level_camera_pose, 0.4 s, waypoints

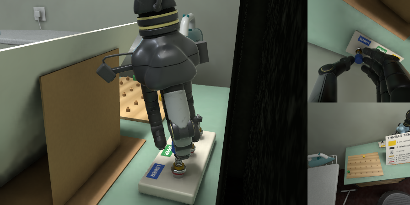R 47 223 446, 21 98 2, -12 0 99, 23, tips 0 -24 176, 30 19 177, 0 22 178, -30 19 177. Camera 1077, 1 34 94, 100 -2 0
R512556361521598502488500599023t500500500i500500500m500500500r500500500

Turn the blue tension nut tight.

R512556362517598489552501585008t500505498m500494498
